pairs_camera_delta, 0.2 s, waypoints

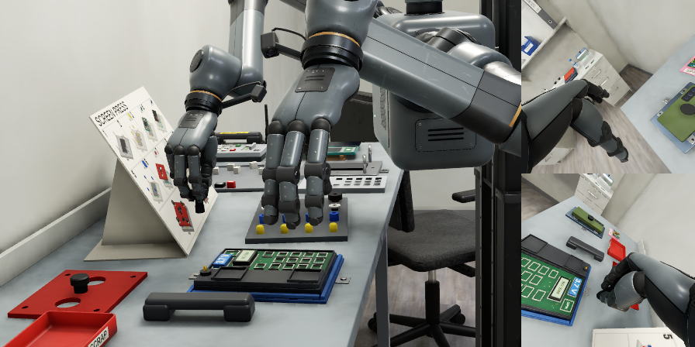R -102 30 1321, 6 97 23, -44 23 -87, 4, tips 17 36 123, 24 57 125, 6 56 125, -13 42 56. L 45 24 811, 8 98 20, 41 -22 88, 96, tips 17 13 122, 29 -106 123, 6 -107 125, -18 -107 121. Base. Camera 460, -6 -97 -23

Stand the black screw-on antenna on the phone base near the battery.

R: position x=+9 y=+40 z=-87 rotation rx=-0.2 ry=+6.1 rz=+2.0 grip=-4 thumb thumb_x=+2 thumb_y=+16 thumb_z=-6 index index_x=-1 index_y=-9 index_z=-3 middle middle_x=+0 middle_y=-8 middle_z=-4 ring ring_x=+0 ring_y=+0 ring_z=+0 | L: position x=+0 y=+1 z=-1 rotation rx=+0.1 ry=+0.9 rz=+0.2 thumb thumb_x=+0 thumb_y=+0 thumb_z=+0 | base forward=+0 left=+0 turn_left=+0.0
